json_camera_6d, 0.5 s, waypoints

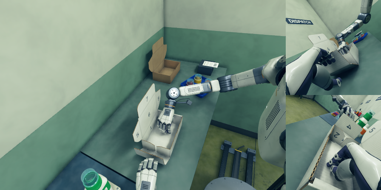R 144 212 926, 3 90 43, -45 40 -80, 0, tips 14 45 118, 24 44 123, 3 46 121, -12 51 122, -27 53 110. L 47 330 694, 20 8 98, -7 100 -7, 51, tips 16 -17 124, 21 -81 125, 4 -83 125, -12 -85 122, -28 -86 109. Base. Camera 1564, -9 -76 -64
{"right": {"position": [0.144, 0.212, 0.926], "rotation": [0.891, 0.173, -0.421, -0.454, 0.400, -0.796], "gripper": 0.000, "thumb": [0.014, 0.045, 0.118], "index": [0.024, 0.044, 0.123], "middle": [0.003, 0.046, 0.121], "ring": [-0.012, 0.051, 0.122], "little": [-0.027, 0.053, 0.110]}, "left": {"position": [0.047, 0.330, 0.694], "rotation": [0.976, 0.059, -0.209, -0.075, 0.995, -0.066], "gripper": 0.051, "thumb": [0.016, -0.017, 0.124], "index": [0.021, -0.081, 0.125], "middle": [0.004, -0.083, 0.125], "ring": [-0.012, -0.085, 0.122], "little": [-0.028, -0.086, 0.109]}, "base": [0.000, 0.000, 0.000]}

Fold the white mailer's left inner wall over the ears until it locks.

{"right": {"position": [0.147, 0.219, 0.934], "rotation": [0.888, 0.162, -0.431, -0.458, 0.406, -0.791], "gripper": 0.000, "thumb": [0.019, 0.076, 0.101], "index": [0.019, 0.028, 0.113], "middle": [0.004, 0.040, 0.120], "ring": [-0.012, 0.052, 0.122], "little": [-0.028, 0.053, 0.109]}, "left": {"position": [0.066, 0.307, 0.733], "rotation": [0.968, 0.084, -0.236, -0.102, 0.993, -0.061], "gripper": 0.058, "thumb": [0.015, -0.011, 0.124], "index": [0.021, -0.083, 0.125], "middle": [0.004, -0.083, 0.125], "ring": [-0.012, -0.085, 0.122], "little": [-0.028, -0.086, 0.109]}, "base": [0.000, 0.000, 0.000]}
